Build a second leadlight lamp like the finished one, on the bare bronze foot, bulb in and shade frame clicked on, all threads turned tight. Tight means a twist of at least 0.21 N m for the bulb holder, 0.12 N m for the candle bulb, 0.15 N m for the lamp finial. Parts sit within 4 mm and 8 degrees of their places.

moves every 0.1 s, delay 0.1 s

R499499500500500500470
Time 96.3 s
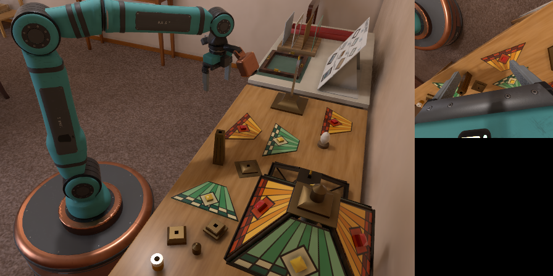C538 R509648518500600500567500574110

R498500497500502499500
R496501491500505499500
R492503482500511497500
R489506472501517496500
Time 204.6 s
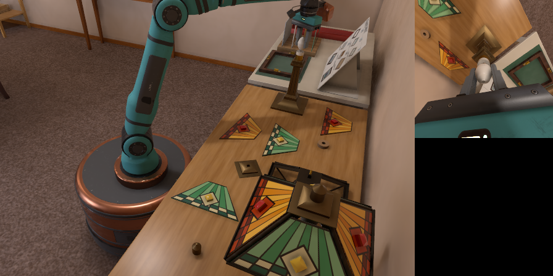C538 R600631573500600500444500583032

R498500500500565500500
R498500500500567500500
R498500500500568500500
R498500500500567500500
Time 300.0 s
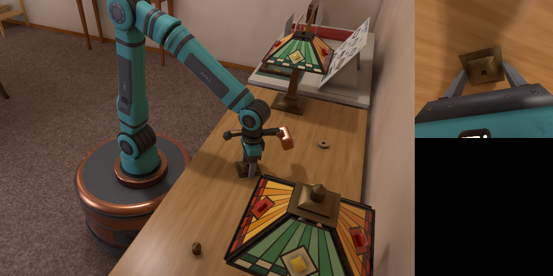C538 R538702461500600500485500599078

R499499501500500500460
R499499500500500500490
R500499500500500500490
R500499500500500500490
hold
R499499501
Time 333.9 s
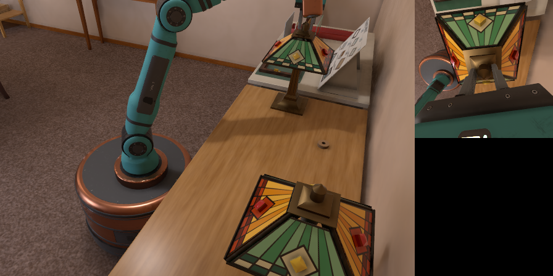C538 R599613573500600500598500482035

R498498500500427500500
R498499500500427500500
R498499500500427500500
R498499499500427499500
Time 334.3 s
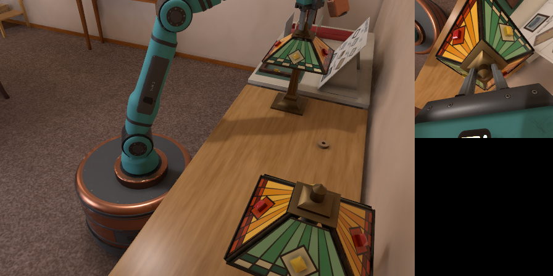C538 R599613573500600500580500560035

R498498499500427499500
R499498500500427500500
R499498500500427500500
R499499500500427500500
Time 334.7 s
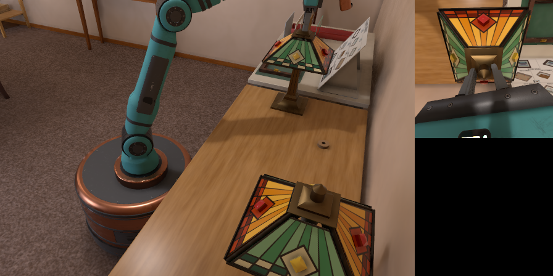C538 R599613572500600500510500600035

R498499500500427500500
R498498500500428500500
R498498500500428500500
R499498500500427500500
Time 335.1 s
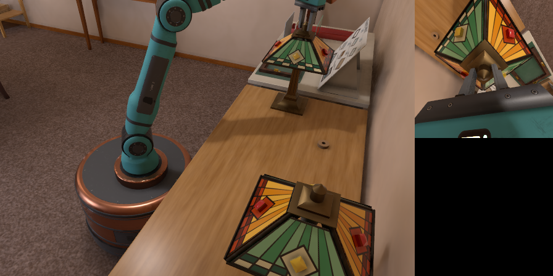C538 R599613573500600500434500575035

R499498500500427500500
R499499500500427500500
R498499500500427500500
R498499500499427501500
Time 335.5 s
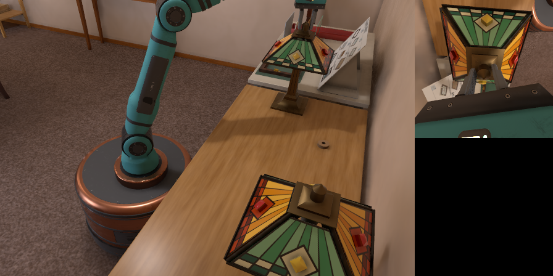C538 R599613573501600500400501502035

R498498500499427501500
R499498500499427501500
R499498500500427500500
R499498499500428500500
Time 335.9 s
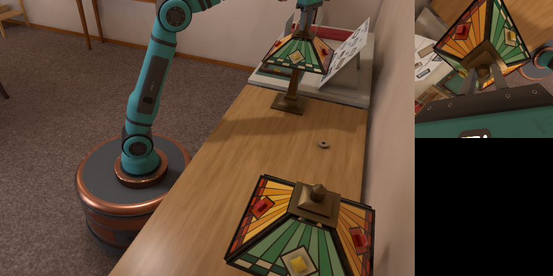C538 R599613573500600500431500428035

R498499500500431500500
R498499500499450500500
hold
hold
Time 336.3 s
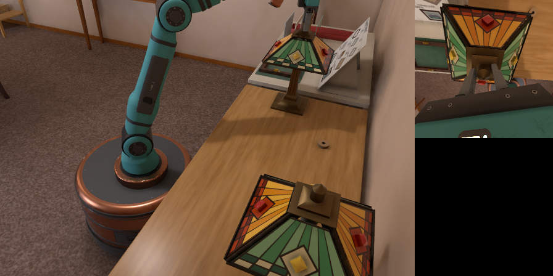C538 R599613572500600500490500400035

R498498500500498500481
hold
hold
hold
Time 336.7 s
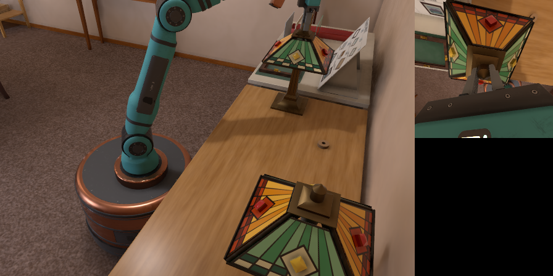C538 R599613573500600500499500400025

R499498500500504500500
R499498500500522500500
R499498500500543500500
R499498500500559500500
R499498500501566500500
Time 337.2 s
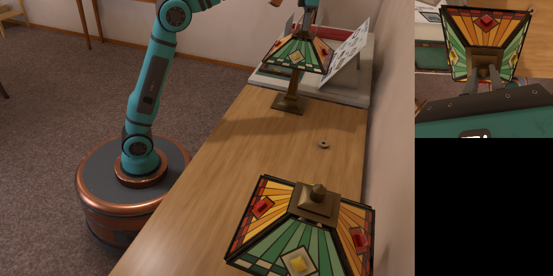C538 R599613573500600500480500402025

R499499500501568499500
R499499499501568499500
R499499499501568499500
R499499499501569499500
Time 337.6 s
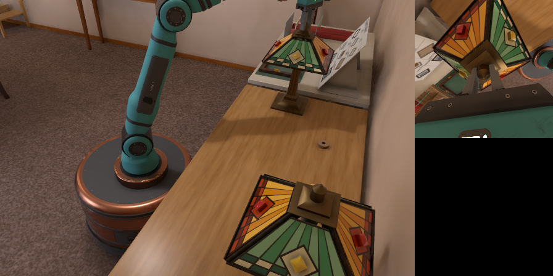C538 R599613573500600500424500435025

R498499499501569499500
R498499500501569499500
R498499500500569499500
R498499499500569499500
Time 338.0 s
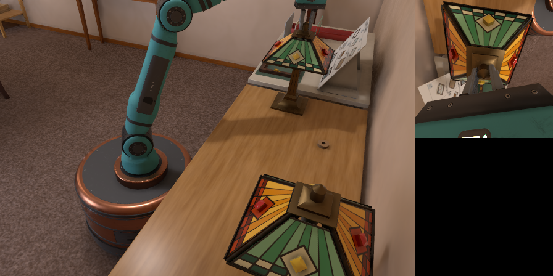C538 R599613573500600500401500516025

R498499499500569499500
R498499499500568499500
R498499499500568499500
R498499499500569499500
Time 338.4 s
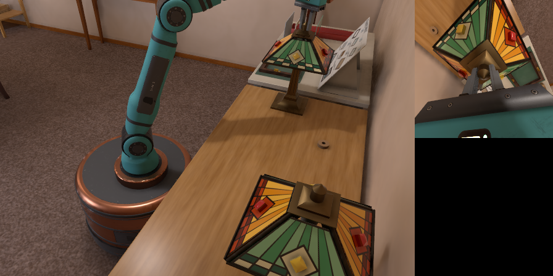C538 R599613573500600500434500575025

R498499500500569499500
R498499500500569499500
R498499500500569500500
R498499500500569500500
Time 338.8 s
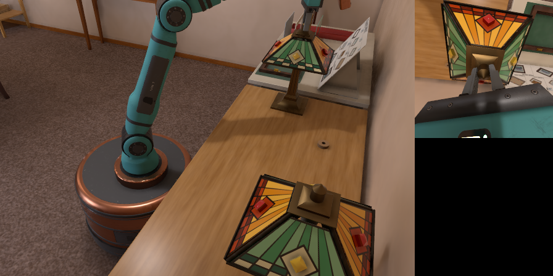C538 R599613573500600500515500599025

R498499500500569500500
R498499500500568500500
R498499500500568500500
R498499500500568500500
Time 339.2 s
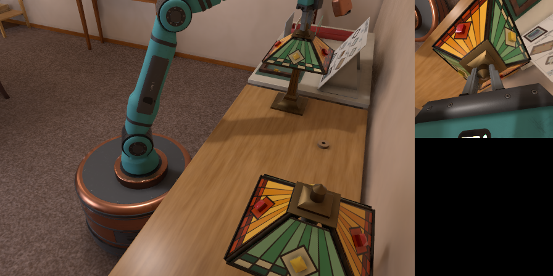C538 R599613572500600500580500560025

R498499500500569500500
R498499500500569500500
R498499500500569500500
R498499500500569499500
